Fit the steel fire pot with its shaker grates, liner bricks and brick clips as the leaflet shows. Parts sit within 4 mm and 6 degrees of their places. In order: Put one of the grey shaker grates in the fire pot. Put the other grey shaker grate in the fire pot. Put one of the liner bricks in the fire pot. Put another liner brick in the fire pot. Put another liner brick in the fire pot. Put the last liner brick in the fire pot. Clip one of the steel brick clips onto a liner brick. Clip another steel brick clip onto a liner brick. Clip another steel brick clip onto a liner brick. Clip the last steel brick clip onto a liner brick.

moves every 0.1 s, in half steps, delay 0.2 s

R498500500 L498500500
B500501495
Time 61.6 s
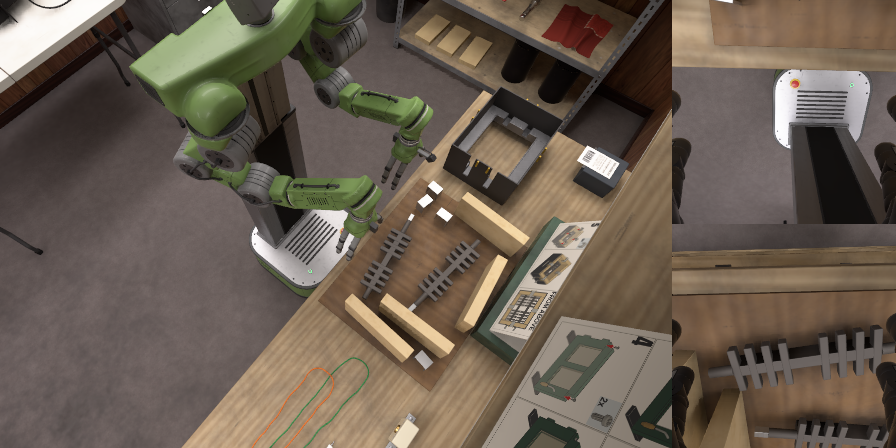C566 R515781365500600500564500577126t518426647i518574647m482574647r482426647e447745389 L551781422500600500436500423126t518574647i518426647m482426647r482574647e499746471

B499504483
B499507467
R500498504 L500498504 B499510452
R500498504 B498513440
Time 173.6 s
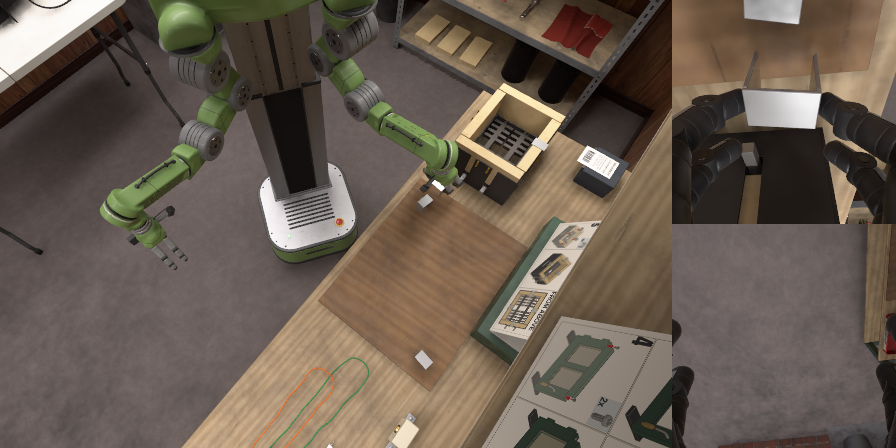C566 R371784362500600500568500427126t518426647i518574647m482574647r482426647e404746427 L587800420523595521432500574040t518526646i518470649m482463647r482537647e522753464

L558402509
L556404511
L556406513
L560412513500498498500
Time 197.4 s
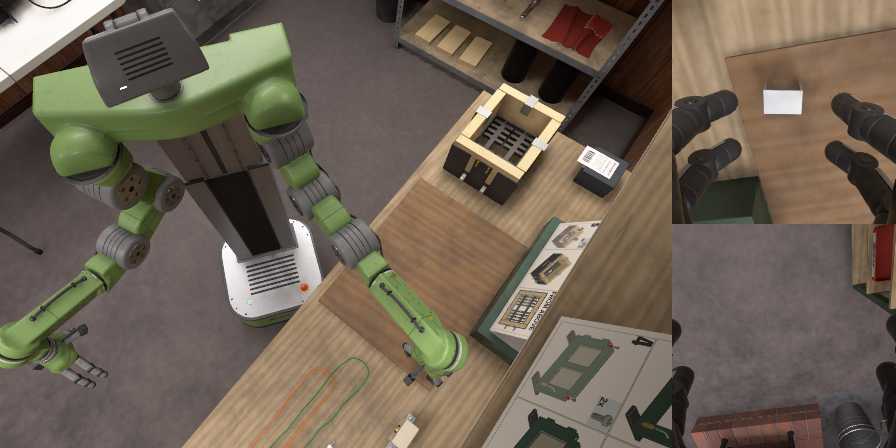C566 R328784283500600500567500426126t518426647i518574647m482574647r482426647e362746348 L554787277500600500437500578059t519537647i518462647m482462647r482538647e509730340

L502546506
L500522504
hold
hold
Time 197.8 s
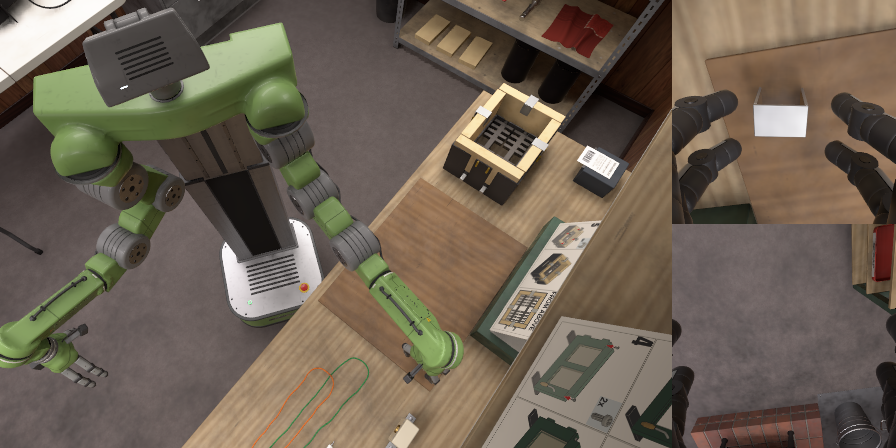C566 R328784283500600500567500426126t518426647i518574647m482574647r482426647e362746348 L556801279500600500436500577059t519537647i518462647m482462647r482538647e510737341

hold
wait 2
L500498500
hold
hold
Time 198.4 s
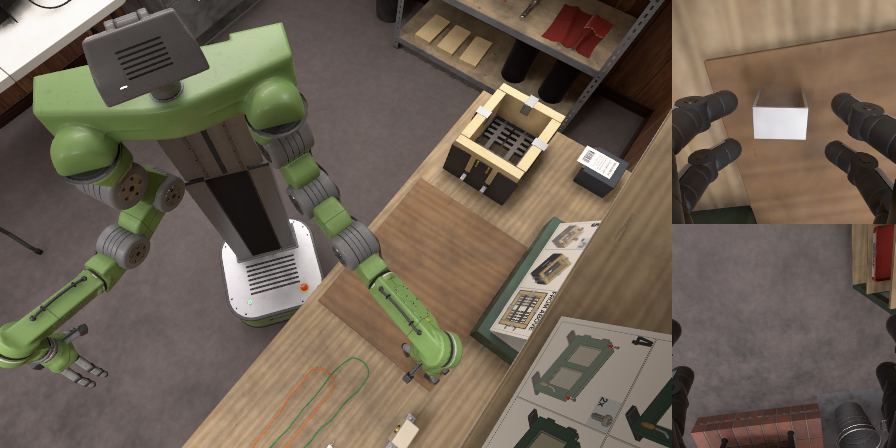C566 R328784283500600500567500426126t518426647i518574647m482574647r482426647e362746348 L556801279500600500436500577059t519537647i518462647m482462647r482538647e510738342

hold
L496506498i500501500m500501500r500499500
L494514492502500500500
L494520494
L498524498
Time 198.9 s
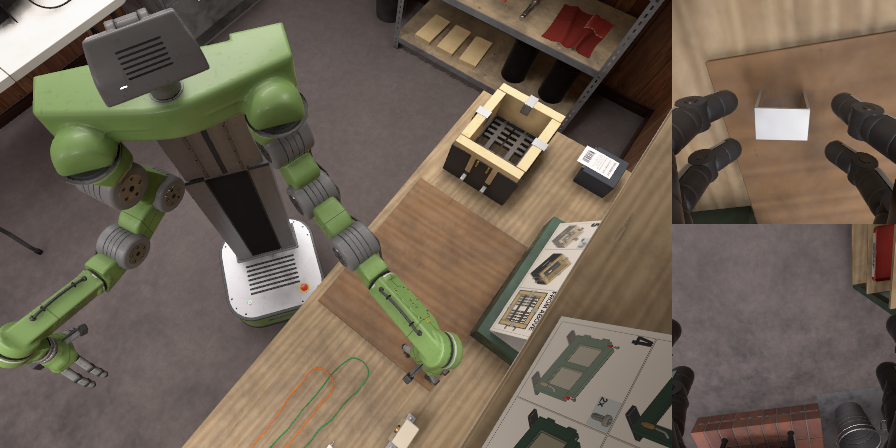C566 R328784283500600500567500426126t518426647i518574647m482574647r482426647e362746348 L555801278500600500436500577059t519537647i518462647m482462647r482538647e510738341

L500530502
L500528502
L498518504
hold
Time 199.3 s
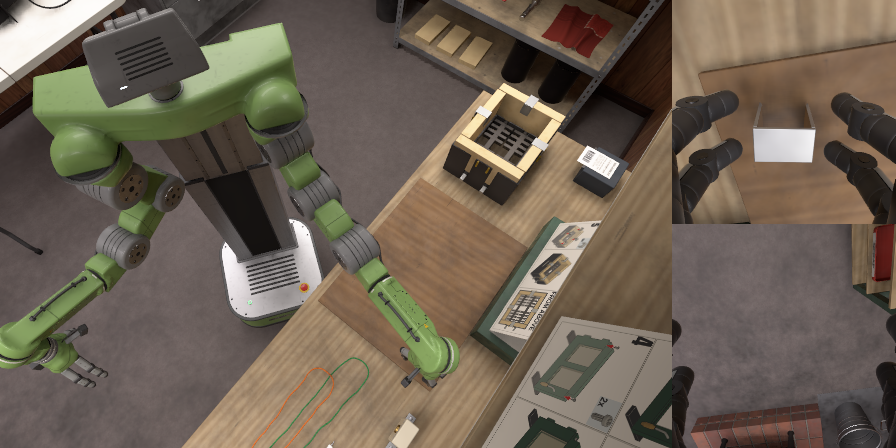C566 R328784283500600500567500426126t518426647i518574647m482574647r482426647e362746348 L555807277500600501436499577059t519537647i518463647m482463647r482537647e510739339

hold
hold
Lm500511501r500490501
Lm500510501
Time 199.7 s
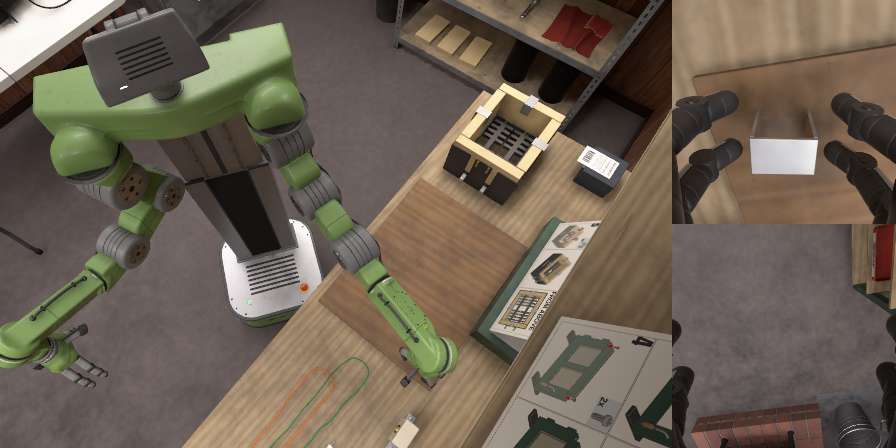C566 R328784283500600500567500426126t518426647i518574647m482574647r482426647e362746348 L555809277500600501436499577059t519537647i518463647m482463647r482537647e510740340

Lm500511501r500490501
Lm500511499r500489500
Lm500513498r500488499
hold
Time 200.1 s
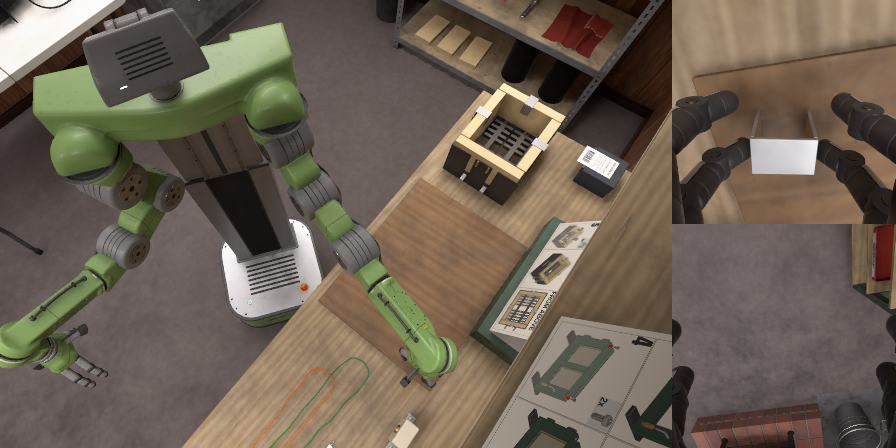C566 R328784283500600500567500426126t518426647i518574647m482574647r482426647e362746348 L555809277500600501436500577059t519537647i518463647m482472648r482529648e510740340

L500500502
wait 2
L500480506m500511498
L504460516498502500500e500502510
L517448542498506500500e500512528
L525450572500510500500
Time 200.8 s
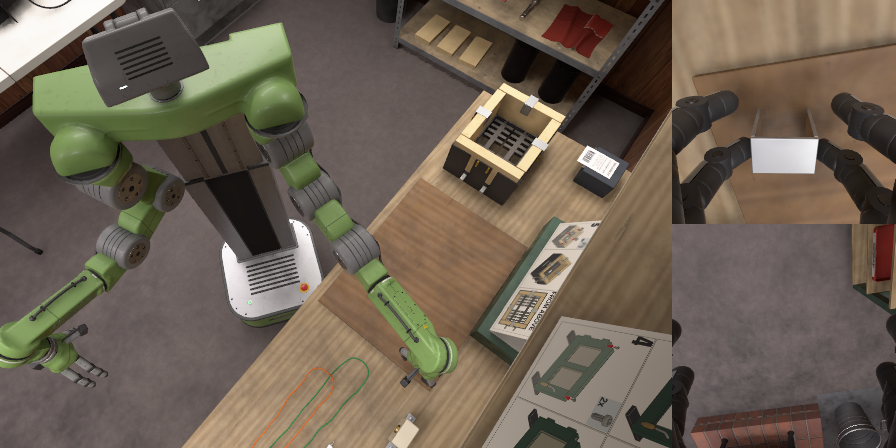C566 R328784283500600500567500426126t518426647i518574647m482574647r482426647e362746348 L555808278500600501436499577059t519538647i518463647m482472649r482529649e510739340

L533456592502514500500
L537464601502516502500
L539468603502516502500
L539470603502518500500
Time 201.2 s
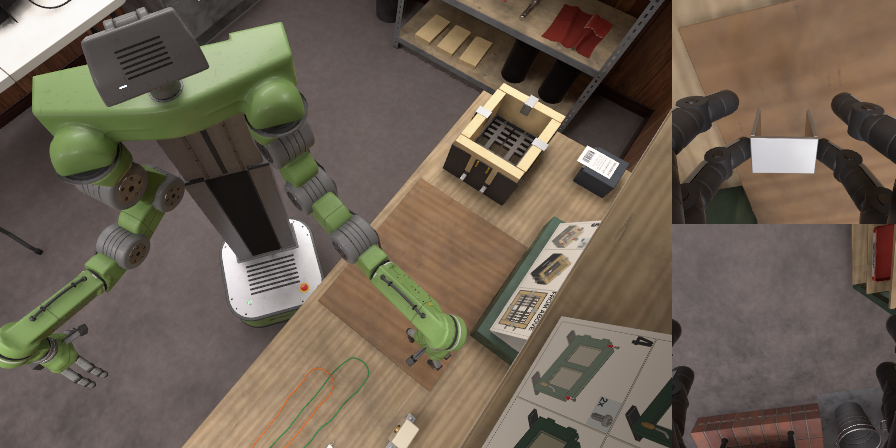C566 R328784283500600500567500426126t518426647i518574647m482574647r482426647e362746348 L560798291500600500442500581059t519538647i518463647m482472649r482529649e510743349

L539470603502522500500
L539468603502526500500
L539468603502528500500
L539468603502530500500
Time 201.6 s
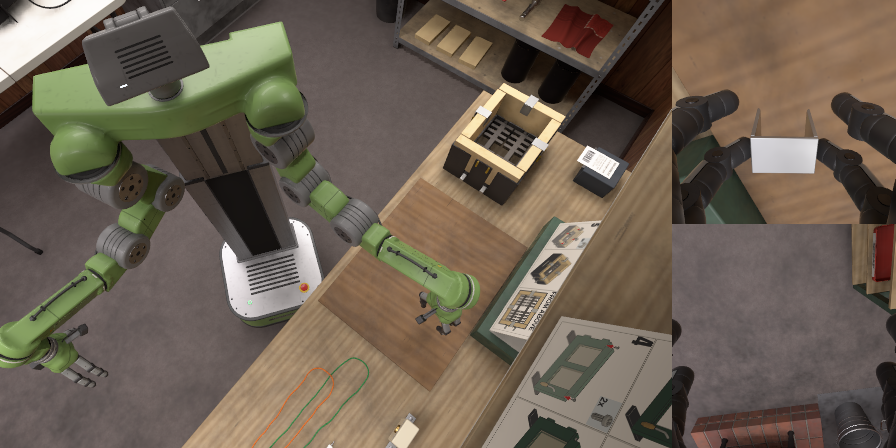C566 R328784283500600500567500426126t518426647i518574647m482574647r482426647e362746348 L569792312500600500454500589059t519538647i518463647m482472649r482529649e510745361

L539470603502534502500
L539470603502536500500
L539470603502536500500
L537468603502538500500
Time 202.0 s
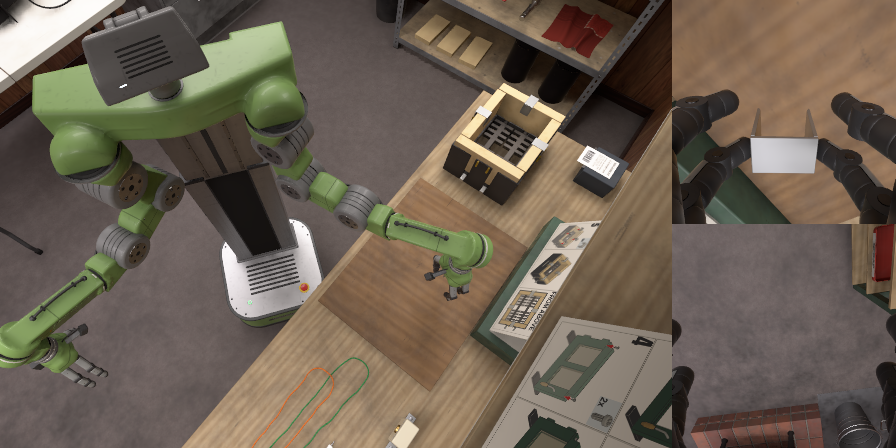C566 R328784283500600500567500426126t518426647i518574647m482574647r482426647e362746348 L577785334500600500475500597059t519538647i518463647m482472649r482529649e513744371

L537468601502538500500
L537470601502538500500
L537470603502538500500
L537468603500538500500
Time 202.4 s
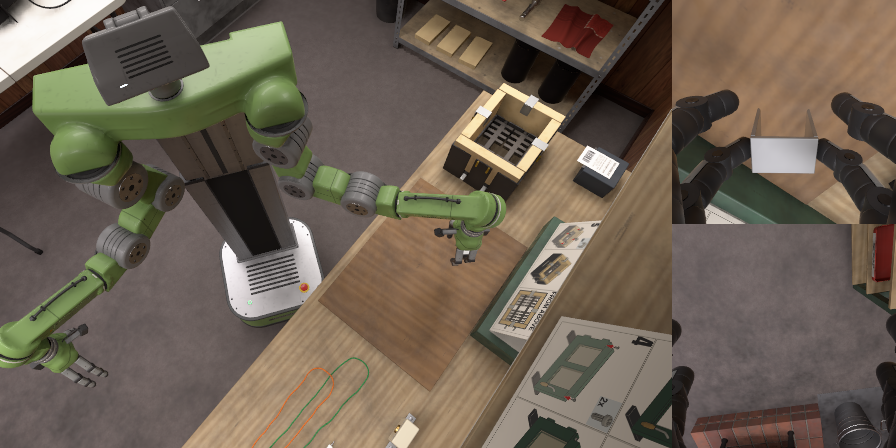C566 R328784283500600500567500426126t518426647i518574647m482574647r482426647e362746348 L586779356500600500503500600059t519538647i518463647m482472649r482529649e517742380

L537470601500534498500
L537470601502532498500
L537468601502530500500
L535468602502528500500
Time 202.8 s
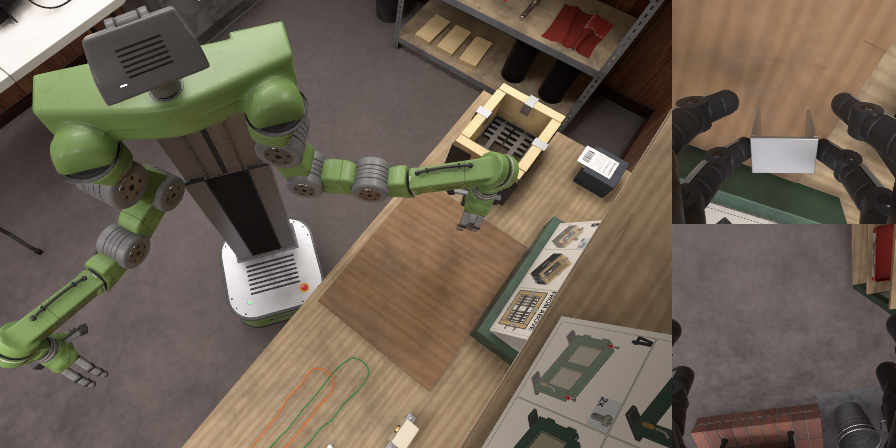C566 R328784283500600500567500426126t518426647i518574647m482574647r482426647e362746348 L595773378500600500531500595059t519538647i518463647m482472649r482529649e523738388

L535468602500524498500
L535468602500520498500
L537470601500518498500
L537474601502518498500
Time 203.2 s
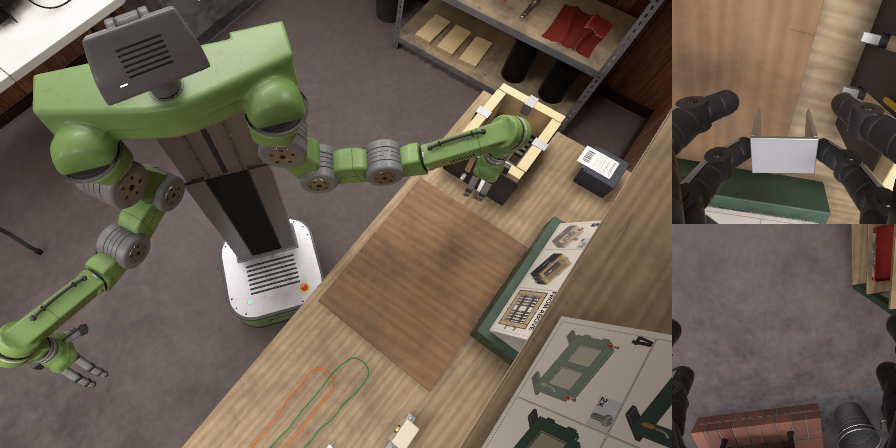C566 R328784283500600500567500426126t518426647i518574647m482574647r482426647e362746348 L603767400500600500550500587059t519538647i518463647m482472649r482529649e531732398

L535486598502514498500
L531498588502512496500
L521512564500508496500
L510518536
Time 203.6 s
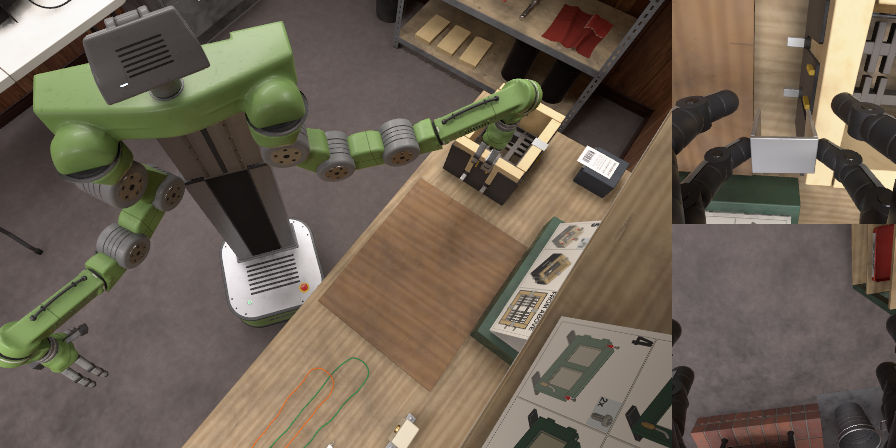C566 R328784283500600500567500426126t518426647i518574647m482574647r482426647e362746348 L612762421499600500561501579059t519538647i518463647m482472649r482529649e541726409

L504514514502502498500
hold
hold
L496498500500498498500
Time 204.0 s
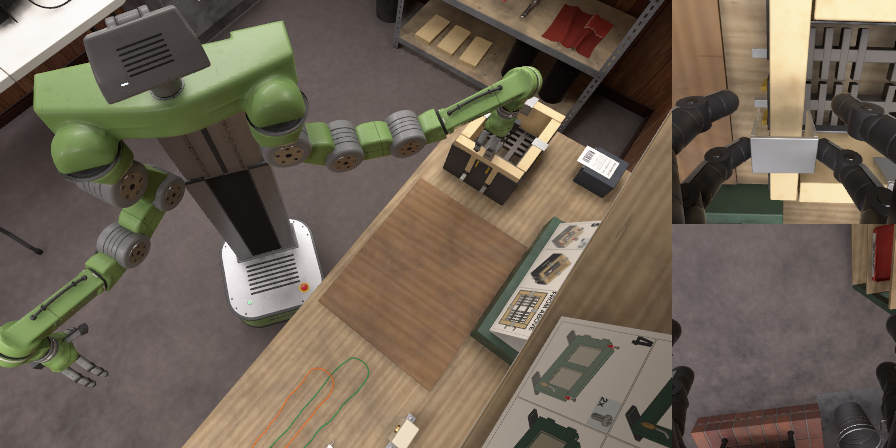C566 R328784283500600500567500426126t518426647i518574647m482574647r482426647e362746348 L615766431500600500565500576059t519538647i518463647m482472649r482529649e544727414

hold
hold
L498498500
hold
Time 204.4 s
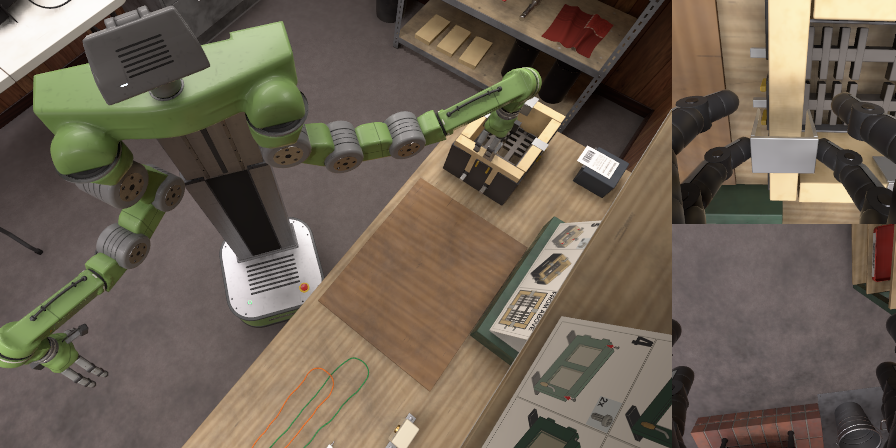C566 R328784283500600500567500426126t518426647i518574647m482574647r482426647e362746348 L615766431501600500564499577059t519538647i518463647m482472649r482529649e544728414

L498502500
L496508502
L496516502
L496520502500500498500
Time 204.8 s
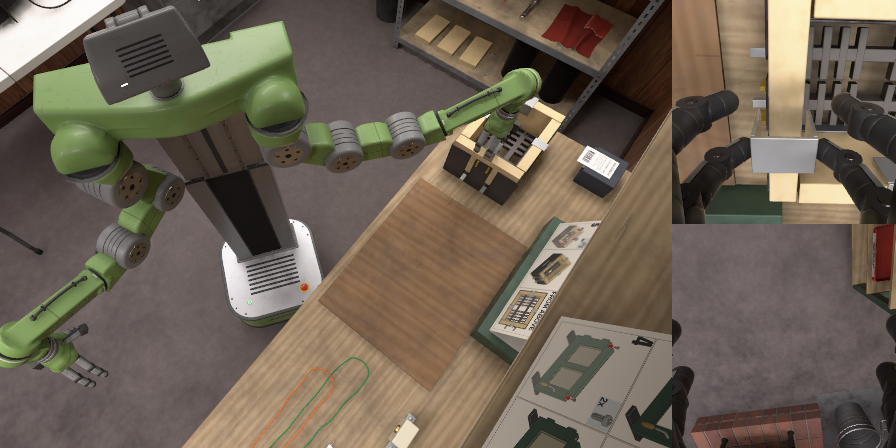C566 R328784283500600500567500426126t518426647i518574647m482574647r482426647e362746348 L615767431501600500564499577059t519538647i518463647m482472649r482529649e544728414

L498522500
L496526500
L498526500
L496530502
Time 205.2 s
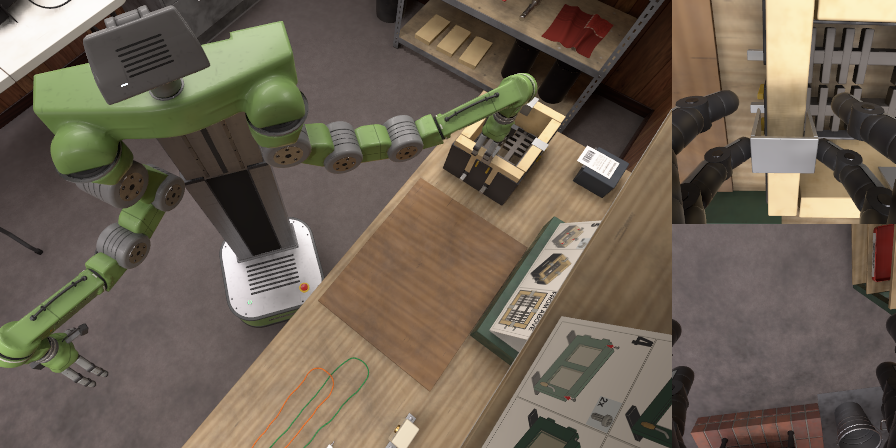C566 R328784283500600500567500426126t518426647i518574647m482574647r482426647e362746348 L615771431501600500564499577059t519538647i518463647m482472649r482529649e543731414

L498526502
L498526500
L498516500
L496508502
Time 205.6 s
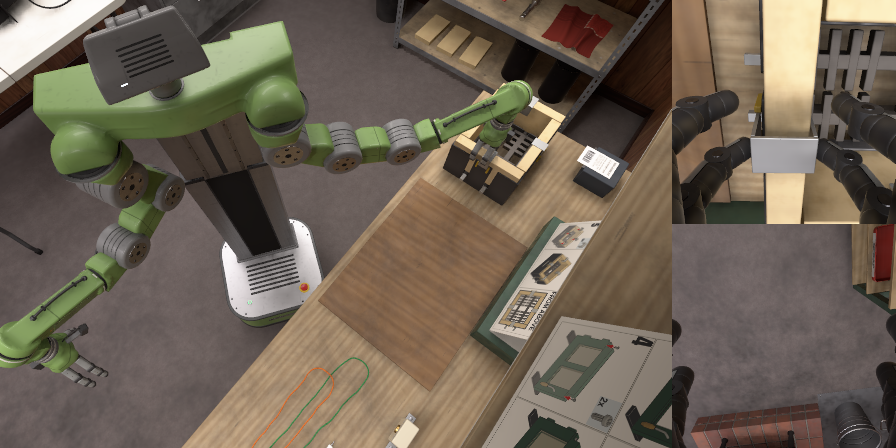C566 R328784283500600500567500426126t518426647i518574647m482574647r482426647e362746348 L615778431501600500564499577059t519538647i518463647m482472649r482529649e542735413

hold
hold
hold
Lt500518500i500484500m500485501r500516501
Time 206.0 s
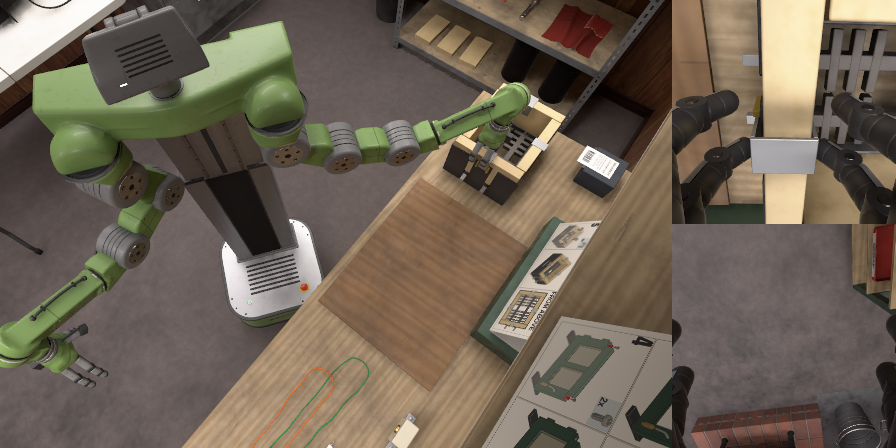C566 R328784283500600500567500426126t518426647i518574647m482574647r482426647e362746348 L615780431502600500564499577059t519538647i518463647m482472649r482529649e542736413

Lm500484501
Lt500516499i500484499m500484500r500516500
L498498500t500511499i500488499m500483499r500517499
Lt500508500i500491500m500483499r500517499
Lt500506500i500493500m500484498r500515498
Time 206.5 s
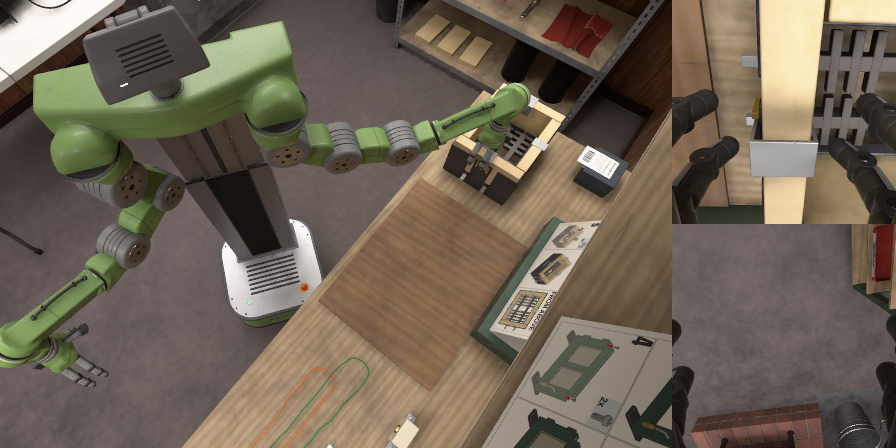C566 R328784283500600500567500426126t518426647i518574647m482574647r482426647e362746348 L615780431501600500564499577091t519555647i518448647m482458650r482543650e542736413

Lm500490497r500509497
hold
Lt500499500
hold
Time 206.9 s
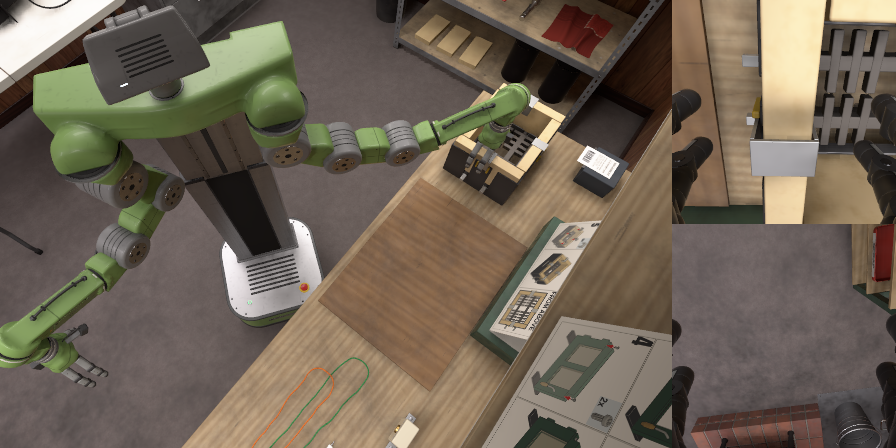C566 R328784283500600500567500426126t518426647i518574647m482574647r482426647e362746348 L615780431501600500564499577109t519564647i518438647m482440648r482560648e542736413

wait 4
L496498500
hold
hold
hold
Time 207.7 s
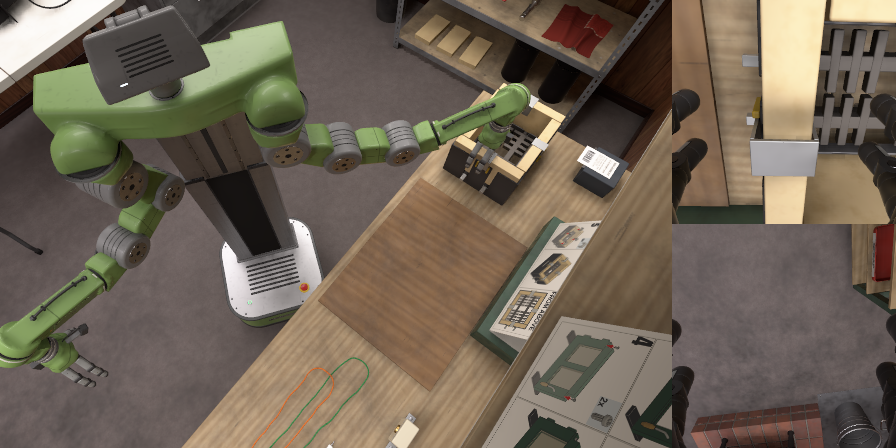C566 R328784283500600500567500426126t518426647i518574647m482574647r482426647e362746348 L615780431501600500564499577109t519563647i518438647m482438646r482562647e542736413

L496478500
L492456500
L472446494
L450446491
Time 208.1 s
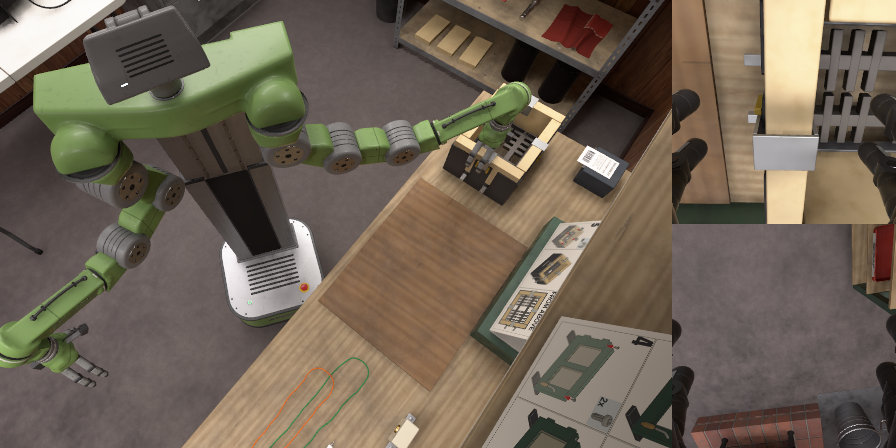C566 R328784283500600500567500426126t518426647i518574647m482574647r482426647e362746348 L615777431502600500564499577109t519563647i518438647m482438646r482562647e542736413

L440442487
L438438487
L460432493
L496426502
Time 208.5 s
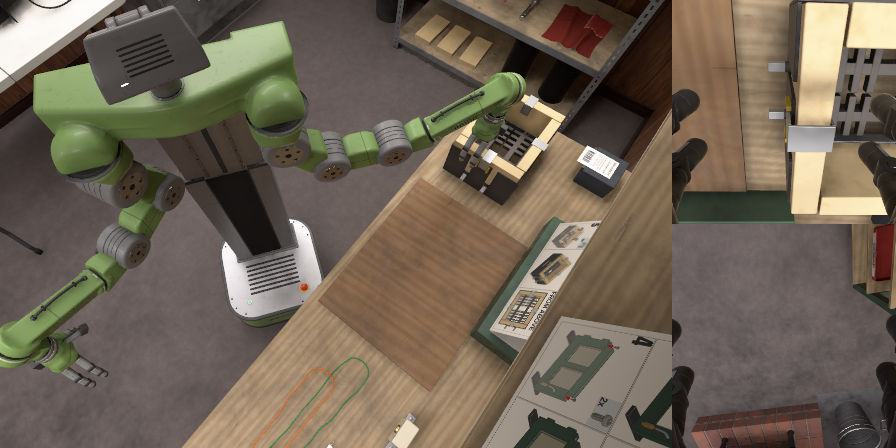C566 R328784283500600500567500426126t518426647i518574647m482574647r482426647e362746348 L605765428503600501564498577109t519563647i518438647m482438646r482562647e536734412

L534430510
L562440517
L560464517
L542488511
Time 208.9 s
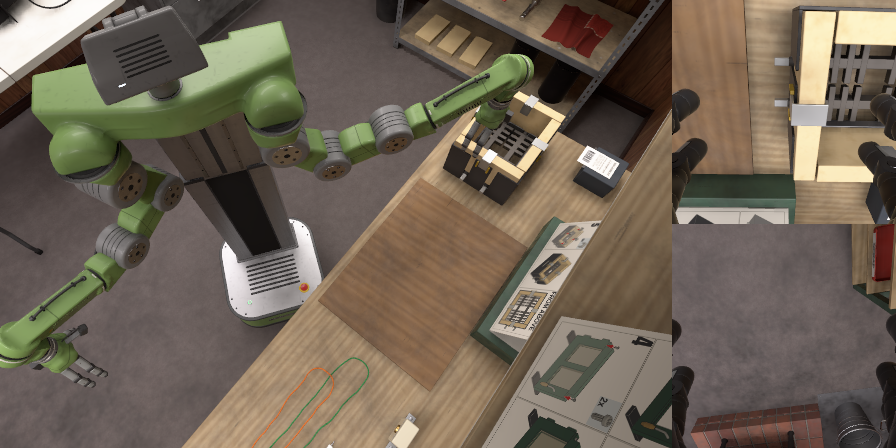C566 R328784283500600500567500426126t518426647i518574647m482574647r482426647e362746348 L607750429501600500564499577109t519563647i518438647m482438646r482562647e535719412

L518502506
hold
L496498500
hold
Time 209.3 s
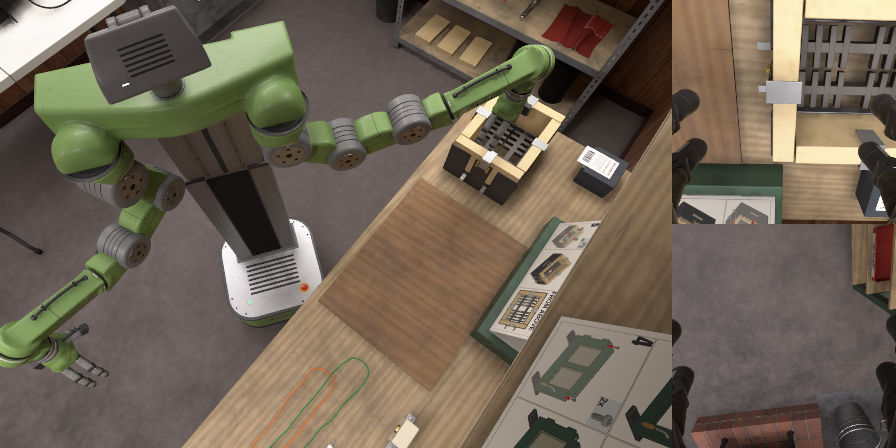C566 R329784283500600500567500426126t518426647i518574647m482574647r482426647e362746348 L615748431500600500564500577109t519563647i518438647m482438646r482562647e544712414

hold
hold
L500500502
hold
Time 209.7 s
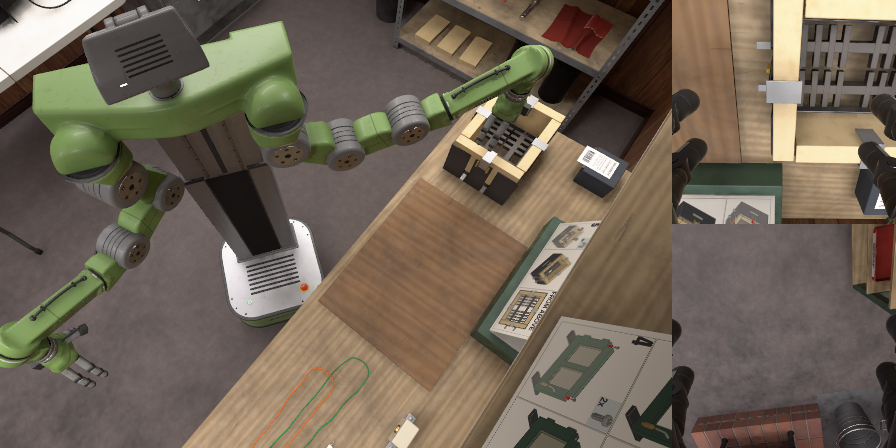C566 R328784283500600500567500426126t518426647i518574647m482574647r482426647e362746348 L615748431501600500564499577109t519563647i518438647m482438646r482562647e544712414

L498498502
hold
hold
hold
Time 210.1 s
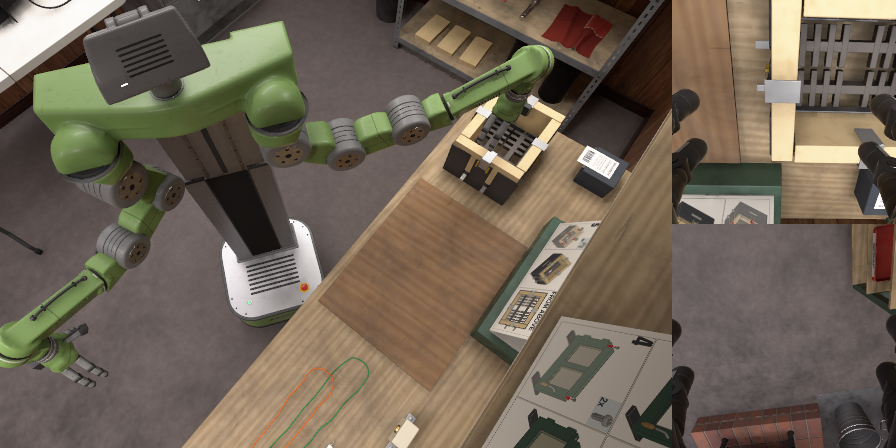C566 R328784283500600500567500426126t518426647i518574647m482574647r482426647e362746348 L616748431501600500564499577109t519563647i518438647m482438646r482562647e544712414

hold
hold
hold
hold
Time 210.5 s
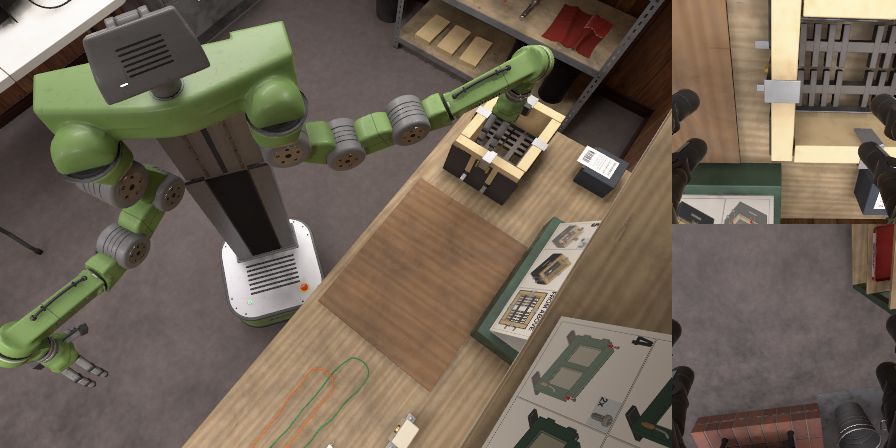C566 R328784283500600500567500426126t518426647i518574647m482574647r482426647e362746348 L616748431501600500564499577109t519563647i518438647m482438646r482562647e544712414

done
